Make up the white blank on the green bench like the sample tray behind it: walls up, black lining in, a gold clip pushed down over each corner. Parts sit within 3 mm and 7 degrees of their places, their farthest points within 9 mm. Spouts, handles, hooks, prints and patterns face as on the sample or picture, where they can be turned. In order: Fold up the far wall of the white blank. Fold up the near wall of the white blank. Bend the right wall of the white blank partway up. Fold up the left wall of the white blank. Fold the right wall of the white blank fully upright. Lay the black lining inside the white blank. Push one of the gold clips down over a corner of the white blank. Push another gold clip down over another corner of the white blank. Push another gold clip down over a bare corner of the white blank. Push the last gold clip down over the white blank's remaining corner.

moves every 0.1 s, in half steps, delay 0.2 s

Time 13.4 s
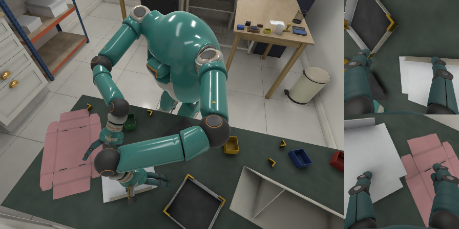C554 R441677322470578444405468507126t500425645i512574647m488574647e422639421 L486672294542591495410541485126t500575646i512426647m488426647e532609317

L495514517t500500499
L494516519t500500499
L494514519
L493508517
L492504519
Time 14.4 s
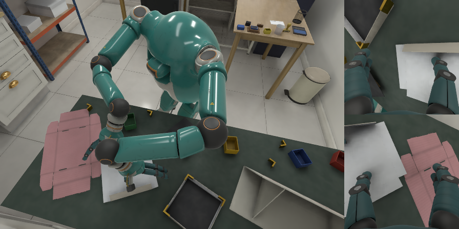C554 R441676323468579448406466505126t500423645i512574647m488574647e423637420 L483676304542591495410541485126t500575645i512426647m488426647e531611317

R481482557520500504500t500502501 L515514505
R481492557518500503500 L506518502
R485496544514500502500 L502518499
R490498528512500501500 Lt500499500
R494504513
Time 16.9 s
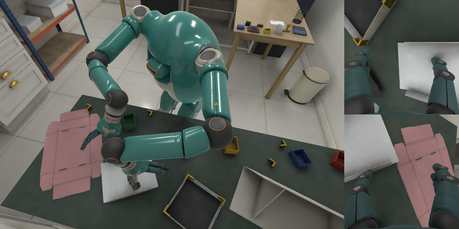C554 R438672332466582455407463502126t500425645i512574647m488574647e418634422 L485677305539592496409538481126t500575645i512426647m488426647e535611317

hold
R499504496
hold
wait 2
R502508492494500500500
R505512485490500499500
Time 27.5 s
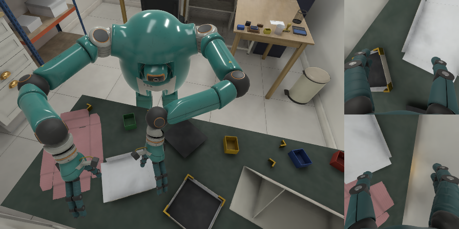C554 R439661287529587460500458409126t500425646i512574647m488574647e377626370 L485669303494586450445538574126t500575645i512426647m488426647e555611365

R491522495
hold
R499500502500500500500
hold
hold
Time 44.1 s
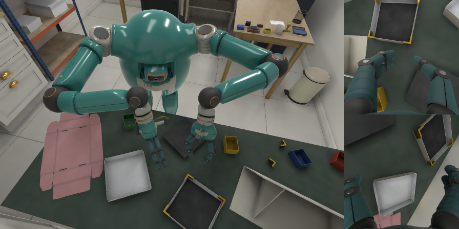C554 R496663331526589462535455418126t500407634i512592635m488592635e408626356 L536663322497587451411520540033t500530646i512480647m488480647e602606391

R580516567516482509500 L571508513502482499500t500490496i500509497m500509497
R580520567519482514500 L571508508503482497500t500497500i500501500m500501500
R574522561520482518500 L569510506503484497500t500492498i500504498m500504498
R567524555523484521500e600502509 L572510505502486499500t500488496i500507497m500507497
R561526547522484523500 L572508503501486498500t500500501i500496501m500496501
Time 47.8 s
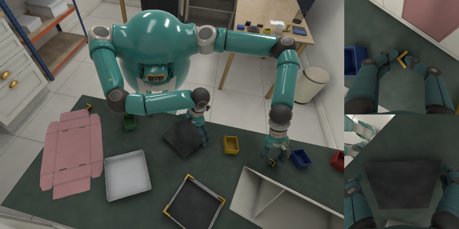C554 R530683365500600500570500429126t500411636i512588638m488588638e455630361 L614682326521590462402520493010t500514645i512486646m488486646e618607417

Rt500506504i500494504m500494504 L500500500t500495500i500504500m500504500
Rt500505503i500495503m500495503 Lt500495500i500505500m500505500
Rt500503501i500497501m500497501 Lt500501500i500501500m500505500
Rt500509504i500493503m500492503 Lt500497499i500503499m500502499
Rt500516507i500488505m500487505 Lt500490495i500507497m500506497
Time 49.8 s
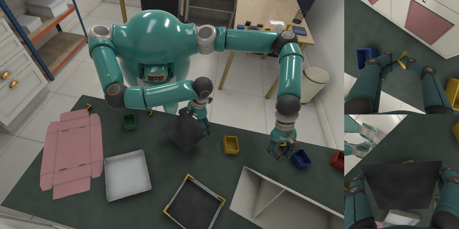C554 R530670365500600500570500429126t500416640i512582642m488582642e456623360 L615669326521590462402520493000t500506645i512492646m488492646e618602420

R487490488492514491500
R480486484489522486500
R473484478487526486500
R470482474488528484500
R470484474489528482500
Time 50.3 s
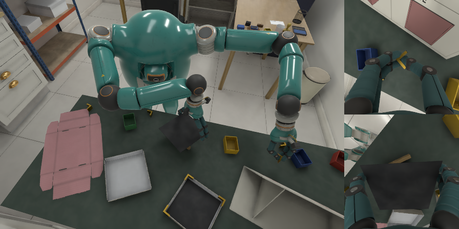C554 R527667361508599492558488420126t500416640i512582642m488582642e448622357 L615669326521590462402520493000t500506645i512492646m488492646e618602420

R469484472490528485500 L500500500501500498500
R467484469492530485500 L498498501
R465486469492530483500 L481492513498504499500
R463488468492530483500 L463482527498508499500
R462490468494530486500 L439474536498510499500
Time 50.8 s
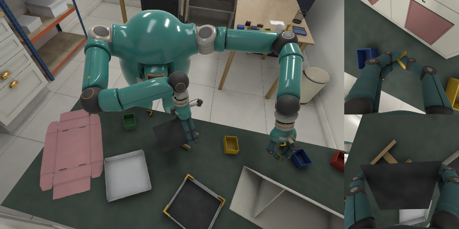C554 R518662353521596479531473409126t500416640i512582642m488582642e433623354 L613668327521590461402521495000t500506645i512492646m488492646e619602421

R462490466494532486500 L422472539498512499500
R461490463496532486500 L414472537498514499500
R458492460498532487500 L409476532498516499500
R456494458500532487500 L405480524498516499500
R456494460500532487500 L404484515500514500500e490496470
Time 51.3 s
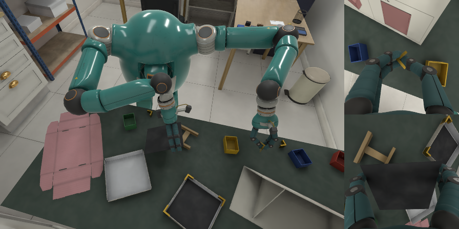C554 R508659342526591468498467405126t500416640i512582642m488582642e419625354 L592661336517588456403522506000t500506645i512492646m488492646e619598425

R456496458501534490500 L402486508499514502500
R456498458503534490500 L401490502499516504500
R456500458505534491500 L401496496501516504500
R456502458504534493500 L401498488501516504500
R455502455504534493500 L403500482498516506500e465508433
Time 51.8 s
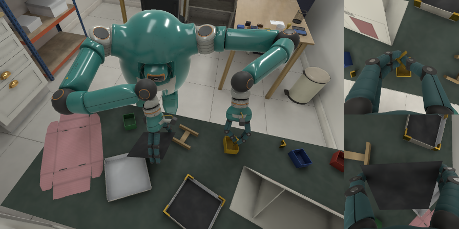C554 R496658330525589462465472411126t500416640i512582642m488582642e409627356 L564658338509588454404520520000t500506645i512492646m488492646e615600413

R456504458506534493500 L405504476498516506500
R456506458508534494500 L405506468498516506500
R458506458508532494500 L409510463499516504500
R459508461508532494500 L413514456498516501500
R459510461510534495500 L417518448498516501500
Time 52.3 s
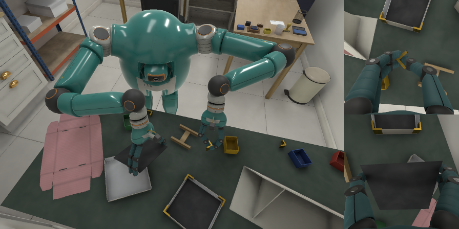C554 R484660318518591461436481425126t500416640i512582642m488582642e403628358 L538659330498588452407516534000t500506645i512492646m488492646e604604394

R461512461511534493500 L423522444498514501500
R463512464509534492500 L430522440496514501500e441518451
R465514465508532494500 L446518449496512501500e454512466
R464516466508532494500 L467512465496508501500i500513494m500513494
R467518469509534492500 L484508483498504501500
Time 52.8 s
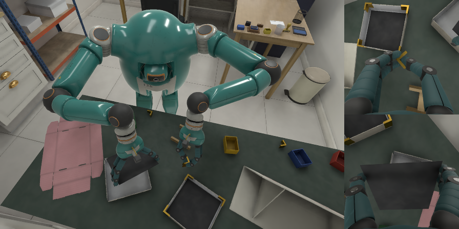C554 R474663307512593466415492448126t500416640i512582642m488582642e401629358 L518664314491587451413517546000t500506645i512492646m488492646e588609379

R469518470507532492500
R476514476506524495500
R484510483503518497500 L502500501
R494504492
R498502499500502500500
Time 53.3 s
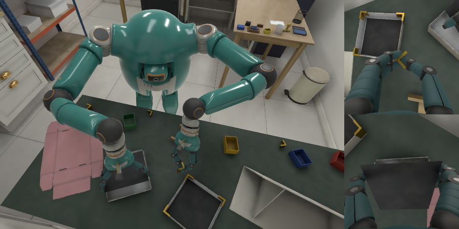C554 R466667300509595469404500472126t500416640i512582642m488582642e400630359 L516665312490586450413517547000t500506645i512492646m488492646e586610377

hold
R500500500
hold
R502506501501496498500
R503512503501494498500
R501520502500494500500
R499524502
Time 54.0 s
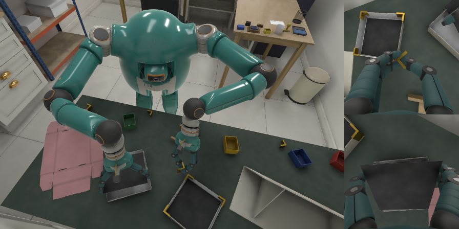C554 R466668300510595469404501471126t500416640i512582642m488582642e400631359 L516665312490586450413517547000t500506645i512492646m488492646e586610377

R499524504
R498520506
R498518508
R498516508
R498514506
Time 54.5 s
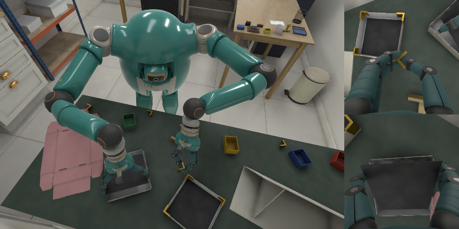C554 R466674301510595470405501469126t500416640i512582642m488582642e399634360 L516665312490586450413517547000t500506645i512492646m488492646e586610377

R499510504
hold
hold
hold
Rt500508504i500494503m500494503
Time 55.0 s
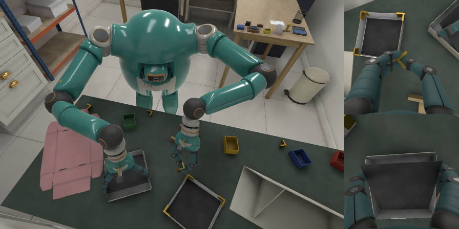C554 R466677302510595470405501469126t500416640i512582642m488582642e398636361 L516665312490586450413517547000t500506645i512492646m488492646e586610377

Rt500501500i500500501m500500501
Rt500499499i500502499m500502499
Rt500497498i500502498m500502498
Rt500496497i500503497m500503497
Rm500503497
Ri500503498m500503498
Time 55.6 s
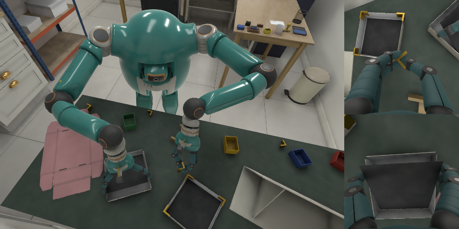C554 R466677302510595470405501469126t500413638i512585640m488585640e398636361 L516665312490586450413517547000t500506645i512492646m488492646e586610377

R500502500t500498499i500503498m500503498
hold
Ri500502499m500502499
Lt500487494
hold
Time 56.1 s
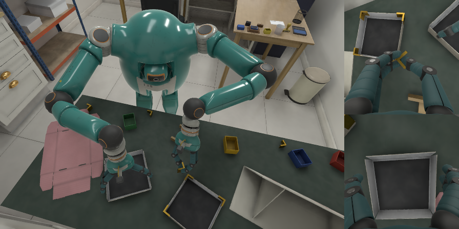C554 R466677302510595470405501469126t500410636i512588637m488588637e398636361 L516665312490586450413517547000t500506645i512492646m488492646e586610377

R500494500
R500484500
R500472500
R500462500e501490496
R497464503501504498500t500508506i500491506m500492506
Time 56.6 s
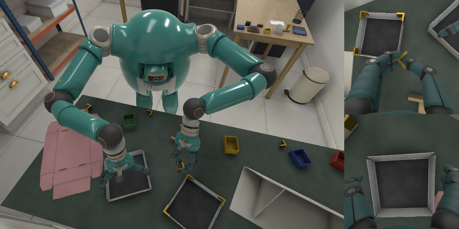C554 R466674302510595470405501469126t500410636i512589637m488589637e398634361 L516665312490586450413517547000t500507645i512492646m488492646e586610377

R495480511503510497500t500512508i500487508m500488508
R489488517506520493500t500513508i500488508m500488508
R484492527511528491500t500512505i500488505m500487505
R481490530513532491500t500510503i500488503m500488503
R478488531513534491500i500489501m500490501
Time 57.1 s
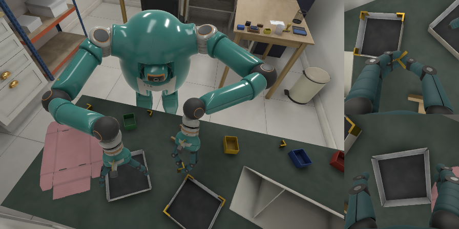C554 R463668306511596473402506483126t500424644i512576645m488576645e396633361 L516665312490586450413517547000t500507645i512492646m488492646e587611377

R480490532513534491500t500503500i500487500m500487500
R480490534512534493500t500503500i500488500m500488500
R478490533512534493500t500508500i500488500m500488500e474484509
R477490535512534493500t500510500i500488500m500487500e467476511
R477490537512534495500t500510499i500488500m500487500e467472513
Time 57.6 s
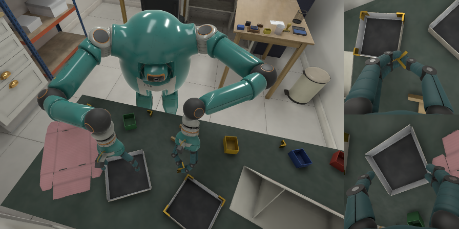C554 R457665315510598481402514517106t500433646i512556647m488557646e390632363 L516665312490586450413517547000t500507645i512492646m488492646e587611377

R477494537512534495500t500509499i500488500m500487500e469478514
R475492536512534495500t500509500i500488500m500488500 L489500495501498498500
R475496536512534495500t500509500i500488500m500488500e470484516 L469502487504496495500
R475494536512536495500t500510500i500488500m500488500e468474518 L447502476506496493500
R474494538514536496500t500510500i500488500m500488500 L429506466507496490500
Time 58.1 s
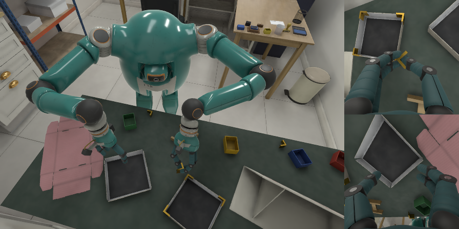C554 R450663325510599488414514549072t500449646i512538647m488538646e381627367 L513666310492587451413518546000t500507645i512492646m488492646e582611375

R474496540513534498500t500510500i500488500m500488500 L418514461507494490500
R474496538513534500500t500511500i500488500m500488500 L418522461507492490500
R474496538513534500500t500512500i500493500m500490500 L432528469507494490500
R474498540513534500500t500512500i500495500m500495500 L452524480504496493500
R475498543513534500500t500512500i500496500m500497500 L474518488501498496500
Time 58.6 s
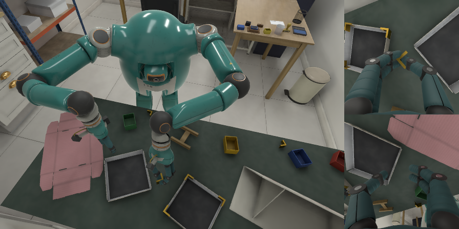C554 R443662336509600497436508576039t500465646i512521647m488520647e373624373 L493670301503591458413522543000t500507645i512492646m488492646e554613365

R475498543513534500500t500512500 L491508495
R474500540512534501500t500502499i500497499m500497499
R474502540512534501500t500506498i500493498m500494498
R474500540512536501500t500501500i500499500m500499500
R473500542512536501500t500508498i500496499m500497499
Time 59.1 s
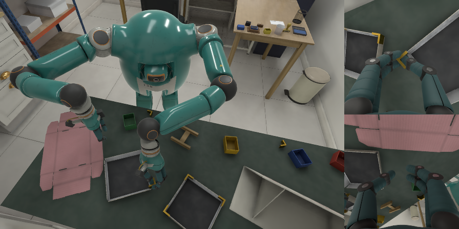C554 R435662348509599505465499593021t500477645i512516646m488515646e365622380 L489673299505591459413524542000t500507645i512492646m488492646e549614364

R473502542512534503500t500512496i500493497m500493497 L500500500
R474504540512534503500t500499501i500502501m500502501
R474504540513534504500t500501500i500500501m500500501
R474504540513534506500t500495503i500506502m500506502
R474504540513534506500m500504501
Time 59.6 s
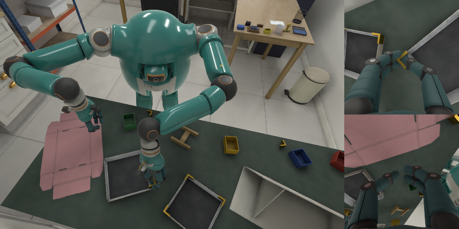C554 R427663359509599513498487599012t500484644i512513646m488513646e358617390 L489673299505591459413524542000t500507645i512492646m488492646e549614364

R474506540513534506500
R474506538511534505500
R474506538510534507500
R474508540512534508500
R474510538512534508500
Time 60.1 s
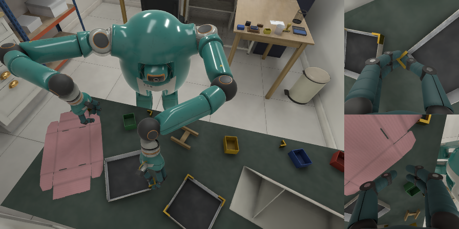C554 R420664370509597521531477592018t500481646i512517646m488517646e352610400 L489673299505591459413524542000t500507645i512492646m488492646e549614364

R475510536512532510500
R477510537512532510500
R477510537512534510500
R477510535512534510500
R476512532511532512500
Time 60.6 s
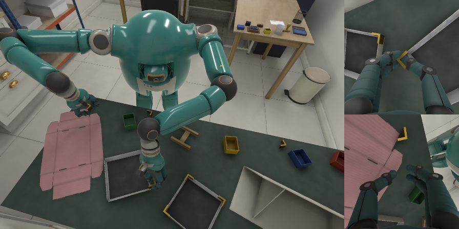C554 R412667381508595529561472574018t500481646i512517646m488517646e349601411 L489673299505591459413524542000t500507645i512492646m488492646e549614364

R476514532511532512500
R478514533511532512500
R478514533511532512500
R478516531513532514500
R481516530513532514500
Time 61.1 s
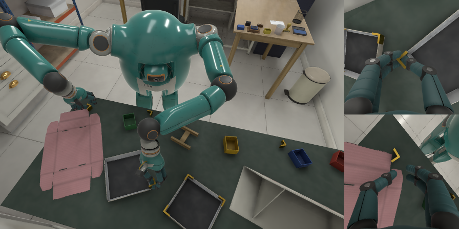C554 R406671390508593537583473548018t500481646i512517647m488517646e350592418 L489673299505591459413524542000t500507645i512492646m488492646e549614364

R482514524509528511500
R487510517507520511500
R493506510505512506500
hold
R499500502
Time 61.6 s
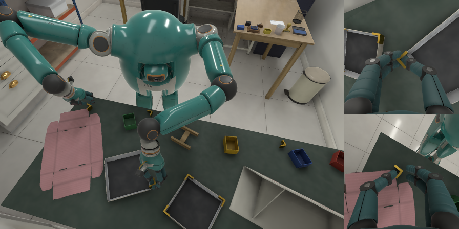C554 R402674396508590543594479526018t500481646i512517647m488517646e351588421 L489673299505591459413524542000t500507645i512492646m488492646e549614364

R500500500
hold
L499502498
L497506491503504497500
L493510488506506495500
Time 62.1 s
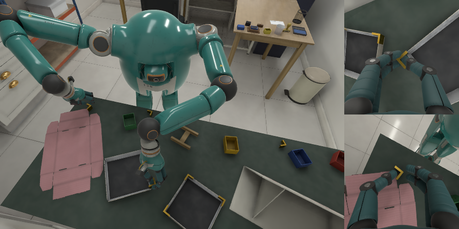C554 R402674396508590543594479526018t500481646i512517647m488517646e351588421 L489673299505591459413524542000t500507645i512492646m488492646e548614364

L491510487504506495500
L495510490503504497500
L497510497
L495508503
L489506507
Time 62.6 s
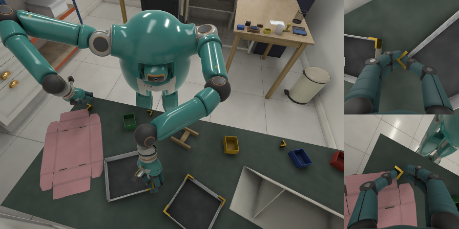C554 R402674396508590543594479526018t500481646i512517647m488517646e351588421 L488676296506592462415525547000t500507645i512492646m488492646e543615364

L486504511
L484502512
L487502509
L494506505
L499512502
